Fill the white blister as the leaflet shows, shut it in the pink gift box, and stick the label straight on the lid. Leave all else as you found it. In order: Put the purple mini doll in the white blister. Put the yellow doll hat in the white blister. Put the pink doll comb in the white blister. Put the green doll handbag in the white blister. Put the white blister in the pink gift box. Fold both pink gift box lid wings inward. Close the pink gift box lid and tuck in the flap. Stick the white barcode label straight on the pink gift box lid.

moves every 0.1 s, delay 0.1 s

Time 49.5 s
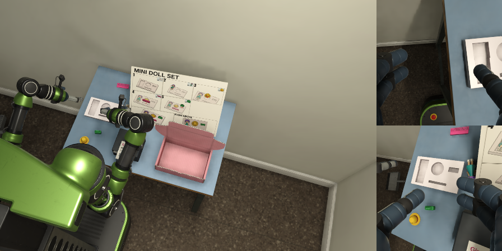C567 R446865417470577557595531509037t500474644i512528646m488528646e444871322 L393894447525587542589497454083t500552646i512452648m488452648e337871352

R489474482501493527500 L551507489499529504500i500497499m500497499
R491478485500494524500t500492502i500505501m500505501 L552507489499529503500
R493483488500495518500 L552507489499529503500
R495489492500497512500 L552507488499529503500
R496494495500498507500 L552507489500529504500
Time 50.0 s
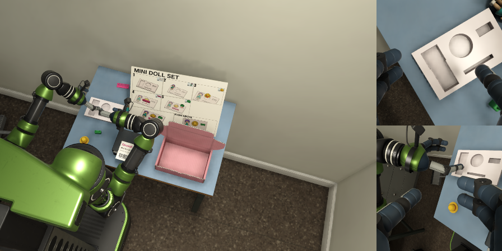C567 R442855410440561552577562517043t500469646i512530647m488530647e444871322 L416898443535589527561500421088t500553646i512448647m488448647e345869367

L552506489500528504500
L551506489499528503500
L551506489499528503500
L546506490499526503500
L540505491500522503500
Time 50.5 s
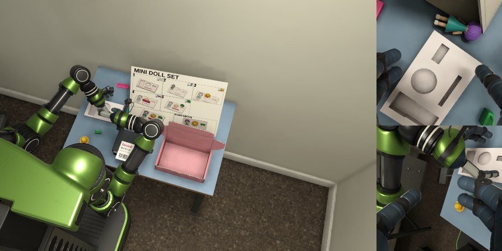C567 R441854410437558551574565517044t500469646i512530647m488530647e444871322 L439901439539592511523502403088t500553646i512448647m488448647e360862381

L529503493500516502500
R499499499 L519501494500511501500
L510500496500506500500
hold
hold
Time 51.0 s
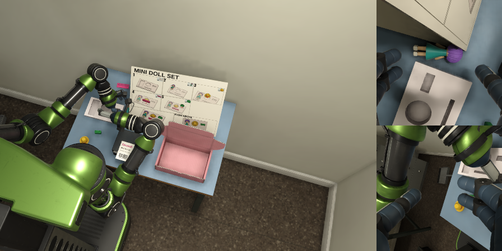C567 R442854410437558551574565518044t500469646i512530647m488530647e444871321 L450903437538593503503502400088t500553646i512448647m488448647e371856388

hold
L499499500500500500500
hold
hold
R498499500
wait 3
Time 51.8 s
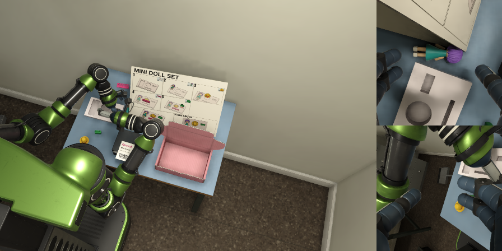C567 R441854410437558551574565517044t500469646i512530647m488530647e444871322 L450903437537593503503502400088t500553646i512448647m488448647e371855389

L500502499
L502506500
L504512500500501500500
L505515500
L506517500500501500500
L506516500
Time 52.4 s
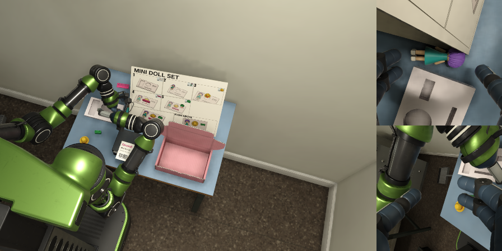C567 R441854410437558551574565518044t500469646i512530647m488530647e444871322 L452907437537593502502501400088t500553646i512448647m488448647e372854389

L505514499
L504512499
L502509500
L501506500
hold
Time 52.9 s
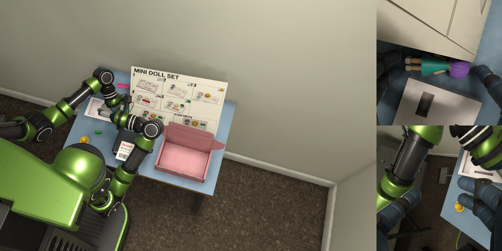C567 R441854410437558551574565518044t500469646i512530647m488530647e444871322 L454913438537593502502501400088t500553646i512448647m488448647e374853391

L500501499
hold
Lt500497500i500504500m500504500
Lt500496500i500505500m500505500
Lt500496500i500505500m500505500
Lt500496500i500505500m500506500
Lt500496500i500505500
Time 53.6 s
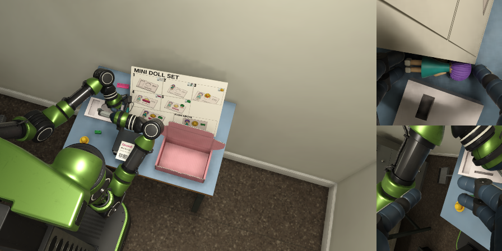C567 R441854410437558551574565518044t500469646i512530647m488530647e444871322 L454914438537593502502502400082t500550646i512452647m488450646e374853391

Lt500496500i500505500m500506500
Lt500496500i500499500m500506500
Lt500496500i500498500
Lt500498500i500502500m500502500
Lt500495500i500506500m500505501
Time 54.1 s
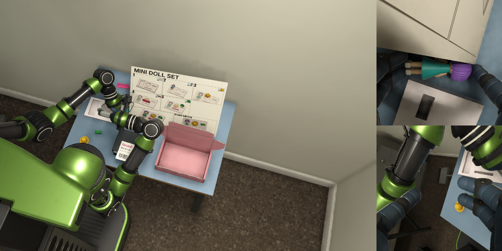C567 R441854410437558551574565518044t500469646i512530647m488530647e444871322 L454914438537593502502502400075t500546646i512454647m488454646e374853391

Lt500494500i500507500m500506501
Lt500493499m500507500
Lt500493499m500509500
hold
hold
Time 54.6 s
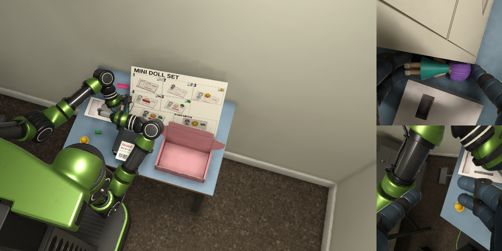C567 R441854410437558551574565518044t500469646i512530647m488530647e444871322 L454913438537593502502502400070t500544645i512459647m488453647e374853391

L498498500i500502500
L497497500
L495493500
L493490501m500510500
L489486501
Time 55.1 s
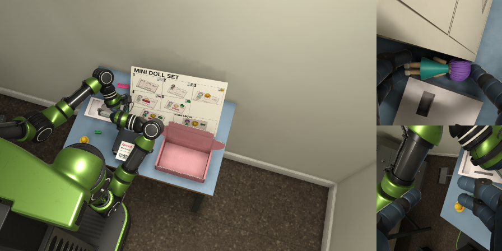C567 R441854410437558551574565518044t500469646i512530647m488530647e444871322 L453912438537593502502501400070t500543645i512460647m488454647e374853391

L486484502
L484482502
L483481503
L485483503
L488487502
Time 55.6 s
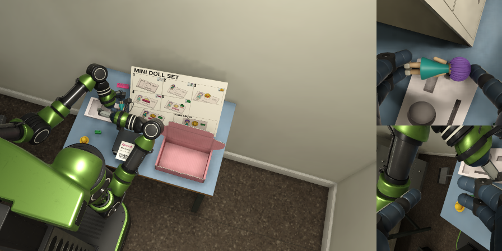C567 R441854410437558551574565518044t500469646i512530647m488530647e444871322 L447905439538593502502502400070t500544645i512460647m488454647e370855389

hold
hold
hold
L499499499
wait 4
L498498499
hold
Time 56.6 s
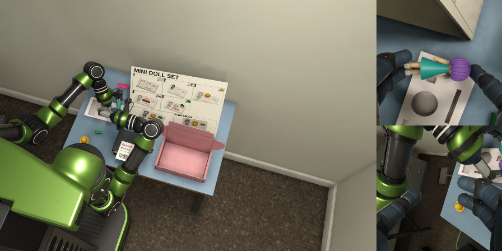C567 R441854410437558551574565518044t500469646i512530647m488530647e444871322 L445903439537593502502501400070t500544645i512460647m488454647e369856389

hold
L499499500
hold
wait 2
L498498499498498500500
L496496498495496499500
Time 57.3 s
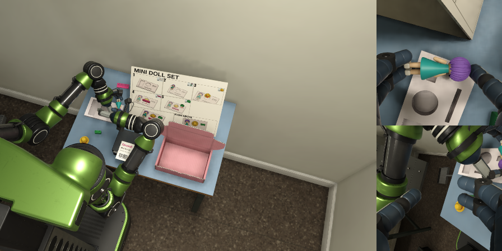C567 R441854410437558551574565518044t500469646i512530647m488530647e444871322 L445903439537593502502501400070t500544645i512460647m488454647e369856389

L493492497491491499500
L490488496486487498500
L488485495481484498500
L486483495477482498500
L485483495475481498500
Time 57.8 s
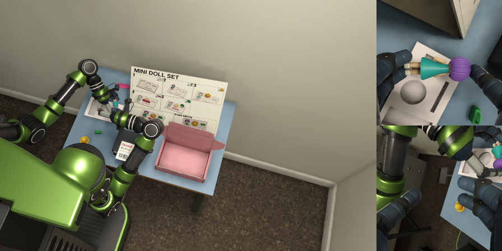C567 R441854410437558551574565518044t500469646i512530647m488530647e444871322 L442899438540591491518483403070t500544645i512460647m488454647e366857389

L485483495474481499500
L486483494474481499500
L486483494473482499500
L485484495472483499500
L485484495471485499500
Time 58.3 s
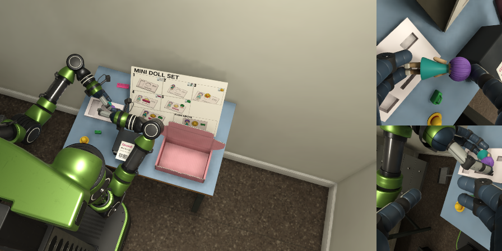C567 R441854410437558551574565518044t500469646i512530647m488530647e444871322 L437892435547584472540451422070t500544645i512460647m488454647e360859390

L486484495470486499500
L486484495470487499500
L486485495470487499500
L486486494470488498500
R498499500 L487486495470490498500
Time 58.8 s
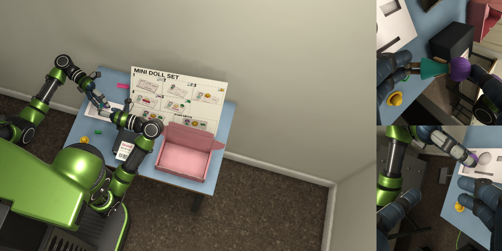C567 R441854410437558551574565518044t500469646i512530647m488530647e444871322 L431884432558562448552422465070t500544645i512460647m488454647e354861389

R497499501 L487486494470491498500
R494499504500501500500 L487486495469492497500
R491499506499501500500 L487487494469492497500
R488498508498501501500 L487487494468493496500
R487498510498501501500 L487487494468494495500
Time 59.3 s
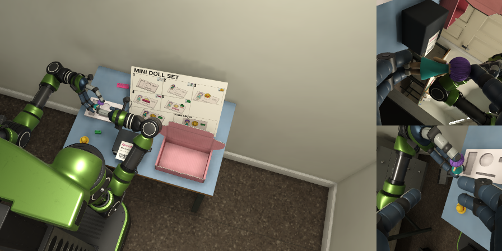C567 R439854412437558551574565516044t500469646i512530647m488530647e444871322 L425878430569532435550414511070t500544645i512460647m488454647e349863385

R486498511498502501500 L487487494468495494500
R486498512498502501500 L487487494468496493500
R485498512498502501500 L487487493468497492500
R485498511498501502500 L487487492468497491500
R485498511498501502500 L488487492468498491500
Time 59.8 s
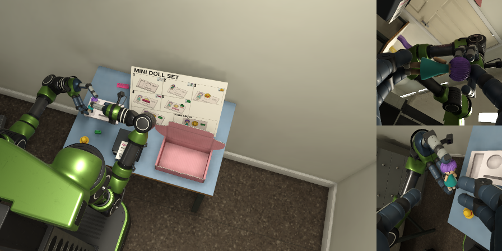C567 R433853417437559551573567512044t500469646i512530647m488530647e444871323 L420871427574492434539425553070t500544645i512460647m488454647e346866377

R486498511498502502500 L488488492468499490500
R487498510498502501500 L489488493471499489500
R489499509 L490490494475499490500
R491499506499501501500 L492492495481500492500
R494499504 L495494496487500494500
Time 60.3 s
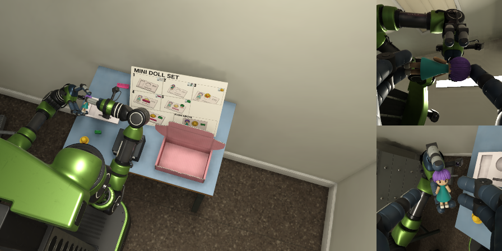C567 R427853421437560550572568509044t500469646i512530647m488530647e445871324 L416866425571454447528449581070t500544645i512460647m488454647e343869366

hold
R498499500500500500500 L499498498497500498500
hold
hold
hold
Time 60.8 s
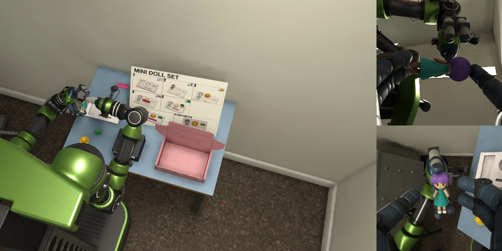C567 R426853422437560550572569508044t500469646i512530647m488530647e445871325 L415864424569446451526455585070t500544645i512460647m488454647e342870362

hold
hold
R501500499
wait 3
R498501500500500501500
R496503502500500502500
R493507504500499503500
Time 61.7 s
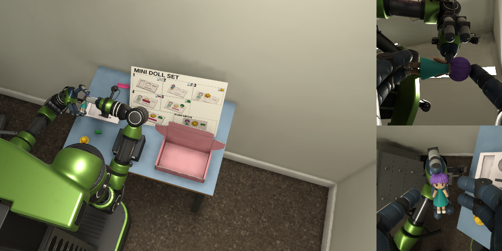C567 R426853422437560550572569508044t500469646i512530647m488530647e445871325 L415864424569446451526455585070t500544645i512460647m488454647e342870362

R491510506499499504500
R489511507499499504500
R488511508
R488510508500500502500
R490509507
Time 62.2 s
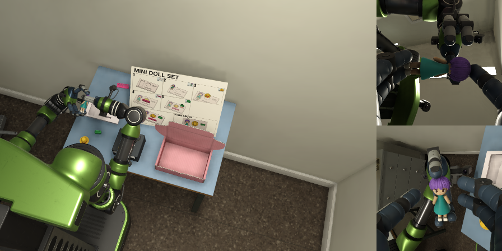C567 R422857425434557548568573508044t500469646i512530647m488530647e444871324 L415864424569446451526455585070t500544645i512460647m488454647e342870362

R492506505
R494504503
hold
hold
hold
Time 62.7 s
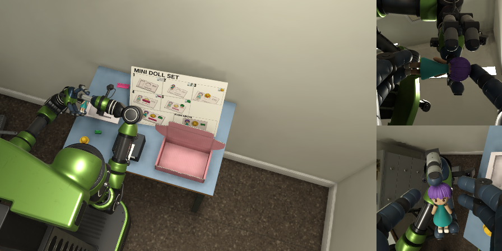C567 R419860428433556549568573508044t500469646i512530647m488530647e444871324 L415864424569446451526455585070t500544645i512460647m488454647e342870362

Rt500505500i500496500m500496500
Rt500506500i500495500m500495500
Ri500495500m500495500
Rt500506500i500495500m500495500
Rt500506500i500495500m500495500
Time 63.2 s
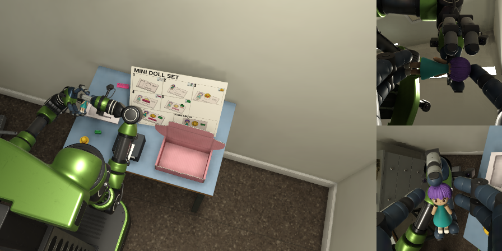C567 R419860428433556549568573508033t500475646i512525646m488525646e444871324 L415864424569446451526455585070t500544645i512460647m488454647e342870362

Rt500506500i500495500m500495500
Rt500506500i500495500m500495500
Rt500500499i500495500m500495500
Rt500500499i500495500m500499500
Ri500495500m500501500
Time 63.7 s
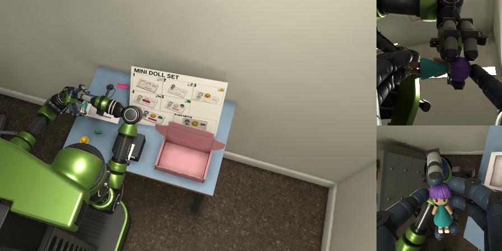C567 R419860428433556549568573508023t500479646i512518647m488520647e444871324 L415864424569446451526455585070t500544645i512460647m488454647e342870362

Ri500499500m500499500
Rt500505499i500498499m500496499
Rt500507498i500497498m500494498
Rt500506499i500497499m500496499
Rt500506498m500496499
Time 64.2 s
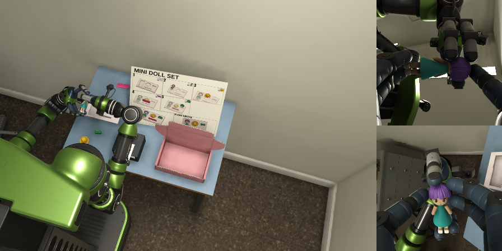C567 R419860428433556549568573508021t500480645i512517646m488519647e444871324 L415864424569446451526455585070t500544645i512460647m488454647e342870362

Rt500506498i500496499m500495499
Rt500507497i500495498m500494498
Rt500507498
Rm500493498
Ri500495498
hold
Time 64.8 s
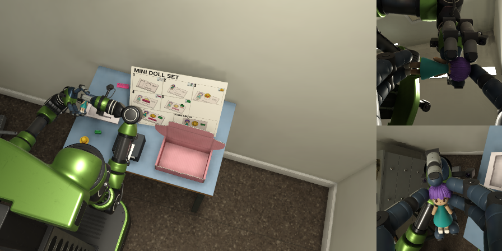C567 R419860428433556549568573508021t500480645i512517646m488519647e444871324 L415864424569446451526455585070t500544645i512460647m488454647e342870362

Rt500508497 Lt500497500i500501500m500505500
Lt500501500i500501500m500500501
Ri500495499 Lt500502500i500498500m500498500
Rm500493498 Lt500503500i500497500m500497500
Lt500504500i500495500m500496500
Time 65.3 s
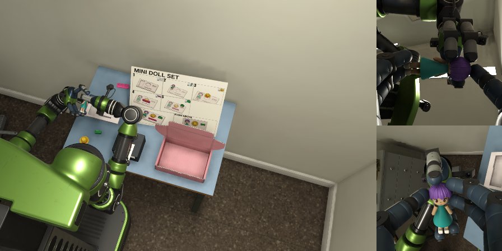C567 R419860428433556549568573508020t500481645i512517646m488519647e444871324 L415864424569446451526455585072t500545645i512459647m488452647e342870362

Rt500508498i500494498m500492498 Lt500508500i500488500m500493500
Lt500509500i500484499m500492499
Ri500493498 Li500488499m500496499
Rt500509497m500491497 Lt500504500i500495500
hold
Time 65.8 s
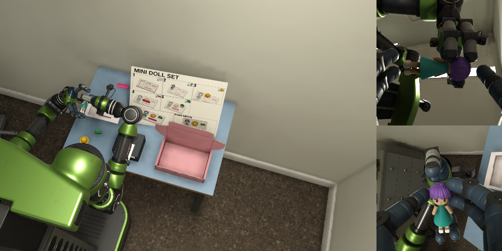C567 R419860428433556549568573508020t500481645i512516646m488519647e444871324 L415864424569446451526455585094t500555645i512444646m488445646e342870362

Li500501500
hold
Li500501500
hold
L498500500
L496502502
R500499499 L492506505
R501499498 L487509509
R502499499500500498500 L483511512502500501500
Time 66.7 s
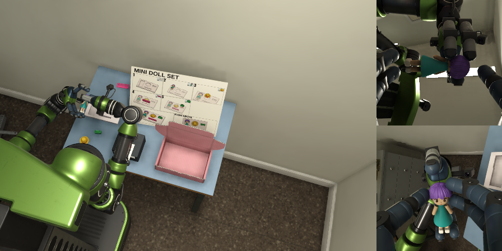C567 R419860428433556549568573508020t500481645i512516646m488519647e444871324 L414865425569446451526455585094t500556645i512445647m488445646e342870363

R503499501500500496500 L480512513506500503500
R502503507499501492500 L479510513513499506500
R500511514497502487500 L479506512520499509500
R497521521494504481500 L480503511527499512500
R495531527490505477500 L480501510531499515500
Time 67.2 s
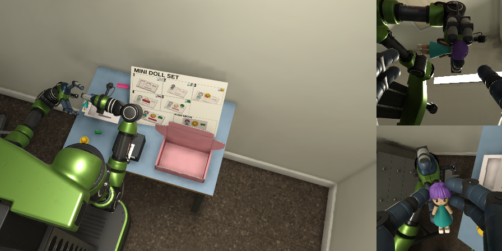C567 R420861430438562549573568507020t500481645i512516646m488519647e445871327 L406870430572457446528446579094t500556645i512445647m488445646e341869370

R493540529485506475500 L480500509534499516500
R493547528481506475500 L480499508535499516500
R493551525478506476500 L480498507535499516500
R494554523476506476500 L481498507535499516500
R494552520476506477500 L481498507535499516500
